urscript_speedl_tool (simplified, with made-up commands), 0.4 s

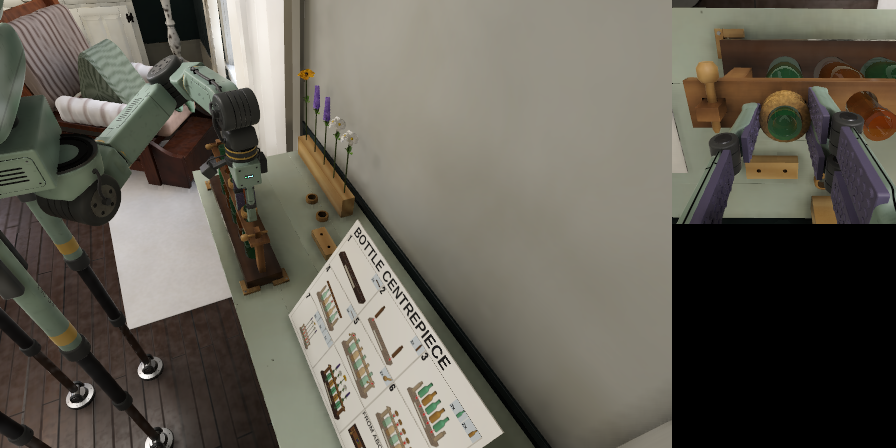R -163 595 645, 0 100 0, -42 0 91, 35. Base. Camera 781, 4 70 71, 100 -6 0

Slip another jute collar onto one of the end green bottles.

speedl(in_tool([0.000, 0.000, 0.023, 0.00, 0.00, 0.00]), a=5)
rq_move(201)
set_base([0.000, 0.000, 0.000])
